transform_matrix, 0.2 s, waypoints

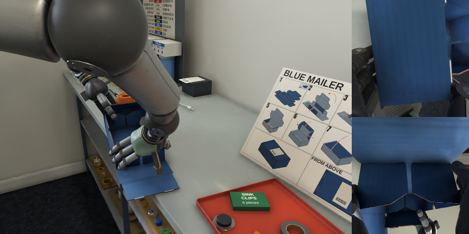R 500 -91 846, 1 69 -73, -100 0 -2, 126, tips 0 -85 139, 23 66 148, 0 76 145, -23 79 143. L 490 130 882, 34 -56 -76, -31 -83 47, 63, tips 0 31 145, 23 -53 147, 0 -50 148, -23 -48 148. Base. Camera 254 -783 1265, 43 82 -39, 89 -46 0
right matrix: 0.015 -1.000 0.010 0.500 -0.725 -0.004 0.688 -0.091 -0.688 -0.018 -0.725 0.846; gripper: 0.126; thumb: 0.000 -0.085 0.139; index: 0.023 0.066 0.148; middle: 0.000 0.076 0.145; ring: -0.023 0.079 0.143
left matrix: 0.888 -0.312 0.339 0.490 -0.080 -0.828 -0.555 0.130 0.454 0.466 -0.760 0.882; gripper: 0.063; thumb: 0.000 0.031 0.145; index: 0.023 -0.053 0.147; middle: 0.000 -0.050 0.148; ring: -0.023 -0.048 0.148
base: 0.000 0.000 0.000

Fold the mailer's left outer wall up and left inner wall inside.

right matrix: 0.020 -1.000 0.001 0.499 -0.725 -0.013 0.688 -0.086 -0.688 -0.014 -0.726 0.846; thumb: 0.000 -0.078 0.143; index: 0.023 0.067 0.148; middle: 0.000 0.077 0.145; ring: -0.023 0.074 0.145
left matrix: 0.883 -0.328 0.336 0.489 -0.085 -0.816 -0.572 0.126 0.462 0.477 -0.748 0.883; gripper: 0.040; thumb: 0.000 0.028 0.143; index: 0.023 -0.032 0.145; middle: 0.000 -0.033 0.146; ring: -0.023 -0.033 0.146
